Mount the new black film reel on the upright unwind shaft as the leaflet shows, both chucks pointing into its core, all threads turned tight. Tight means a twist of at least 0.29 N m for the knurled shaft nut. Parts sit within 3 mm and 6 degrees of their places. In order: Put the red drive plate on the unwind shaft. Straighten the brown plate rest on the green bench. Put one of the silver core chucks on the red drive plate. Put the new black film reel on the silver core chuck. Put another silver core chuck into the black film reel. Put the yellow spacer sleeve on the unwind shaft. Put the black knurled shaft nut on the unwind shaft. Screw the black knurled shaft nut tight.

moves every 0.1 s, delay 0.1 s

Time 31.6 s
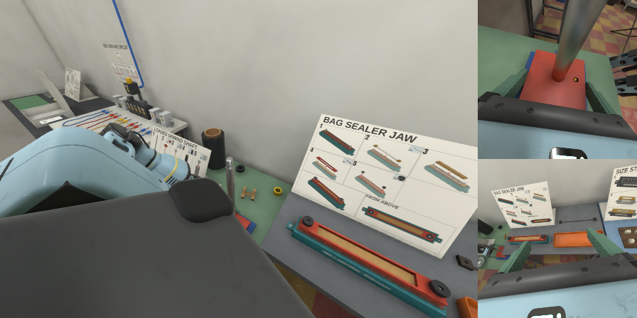C539 R614522211534557575591500459110e599555129 L492657336569556454444500417110e413563345 E554539

L494495503500501500500
L494495503
L494495503
L495495503
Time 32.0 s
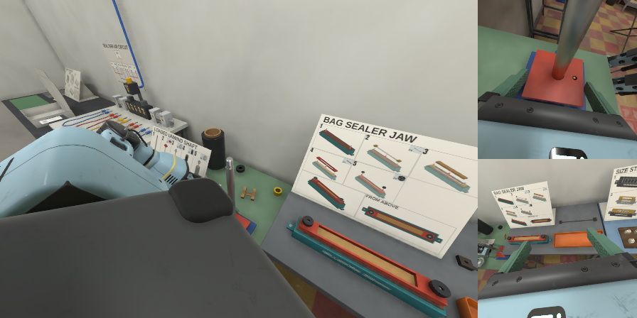C539 R614522211534557575591500459110e599555129 L490655337569556453444500417110e412561345 E554539

L495495502
L496495502
hold
hold
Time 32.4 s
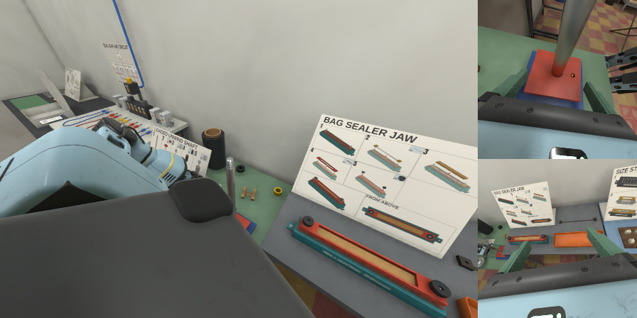C539 R614522211534557575591500459110e599555129 L488653338568556453443500417110e411559345 E554539

hold
L499497503502499503486
L499494506505499507500
L500491511507498511500
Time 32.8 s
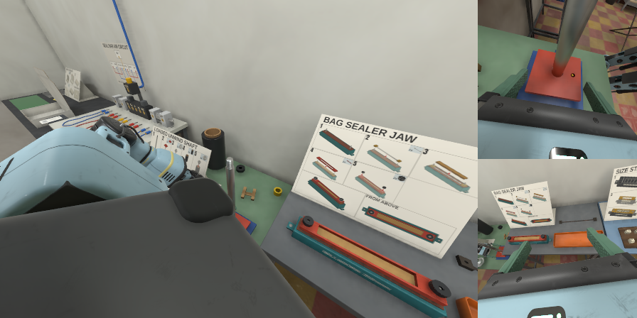C539 R614522211534557575591500459110e599555129 L488652339568558454444500417106e410557345 E554539

L501491516508498514500
L504491520509497515500
L506493522510496515500
L507496524510495515500
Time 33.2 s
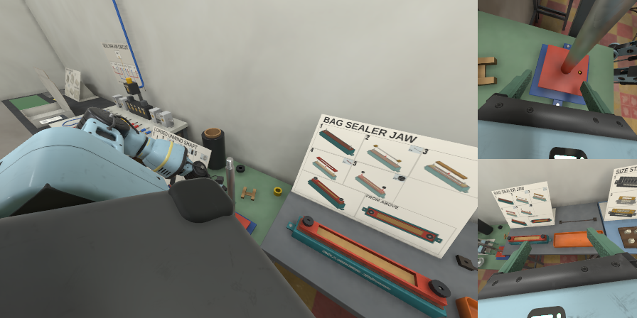C539 R614522211534557575591500459110e599555129 L489648345556574464446499416096e409551344 E554539

L508497525509495516500
L510499525509495516500
L510501526509494516500
L510502528508493516500
